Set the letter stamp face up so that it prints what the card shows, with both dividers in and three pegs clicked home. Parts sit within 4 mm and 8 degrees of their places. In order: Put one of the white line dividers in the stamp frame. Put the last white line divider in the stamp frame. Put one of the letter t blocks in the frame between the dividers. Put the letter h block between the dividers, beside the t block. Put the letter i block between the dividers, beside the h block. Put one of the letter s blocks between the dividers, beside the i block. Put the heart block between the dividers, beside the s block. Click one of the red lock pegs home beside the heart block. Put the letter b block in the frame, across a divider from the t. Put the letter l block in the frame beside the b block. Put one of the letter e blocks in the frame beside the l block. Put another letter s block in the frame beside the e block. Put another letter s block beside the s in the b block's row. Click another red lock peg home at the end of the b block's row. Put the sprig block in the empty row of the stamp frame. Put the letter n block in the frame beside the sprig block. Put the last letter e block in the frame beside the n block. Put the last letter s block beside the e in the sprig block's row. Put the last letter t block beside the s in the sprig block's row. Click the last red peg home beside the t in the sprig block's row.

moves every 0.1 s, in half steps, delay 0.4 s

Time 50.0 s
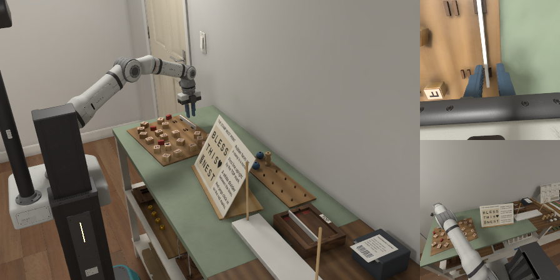C528 R455730761500600500585500552020e399642694

R489536496500502500500
R493534497
R497532496
R500524500
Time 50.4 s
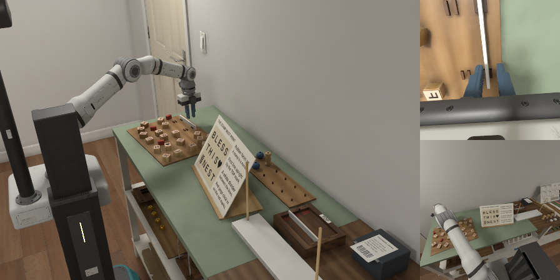C528 R455732761500600500585500552020e399642694

R500514500
hold
hold
hold
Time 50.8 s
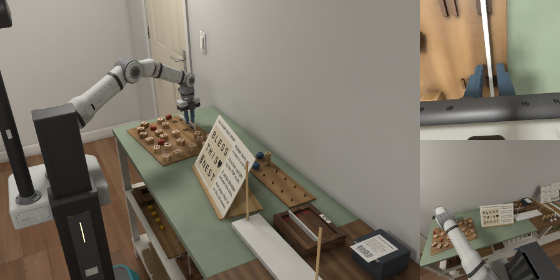C528 R454739760500600500586500551020e399643695

R500500500500500500480
hold
hold
hold
hold
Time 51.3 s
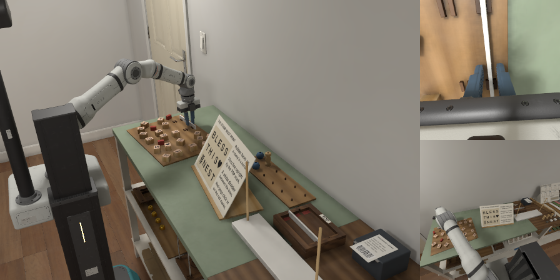C528 R454740760500600500586500551020e399644695

hold
R500490500
R500476500
R500458500
R500442500
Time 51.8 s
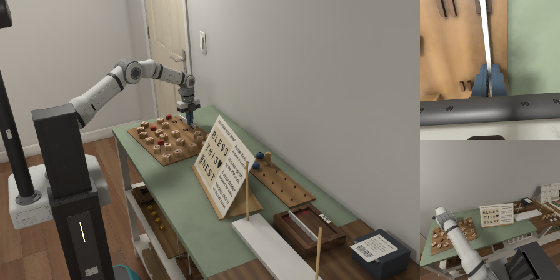C528 R454740760500600500586500551005e399644695

R506432489
R517428471
R532436443500502500500
R547454420500504500500
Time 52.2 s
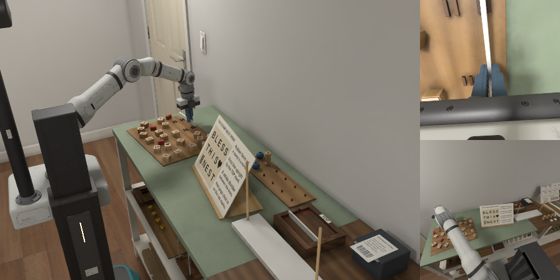C528 R454736760500600500586500551005e398642694

R556460405
R559452400500504500500
R559438400
R557434400498504500500
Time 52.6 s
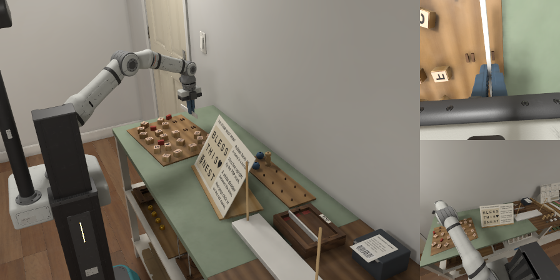C528 R458721753500600500586500551005e398633689

R557434400
R560434402498504500500
R559434400500504500500
R559434400500504500500
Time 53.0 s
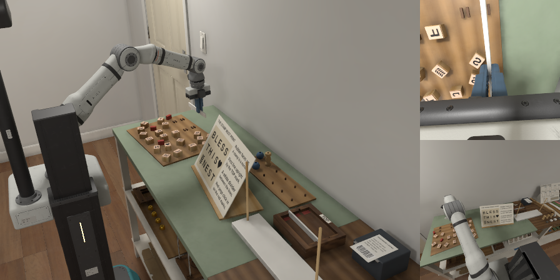C528 R470711733500600501587499549005e402624677

R557434400500504500500
R558434402
R558434402498504500500
R560434402
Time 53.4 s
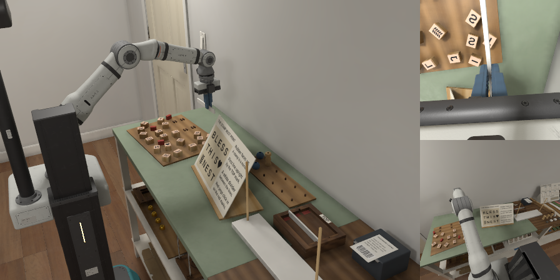C528 R480699715500600500588500547005e405618666

R551442412500504500500
R539456432
R523474459
R511490484
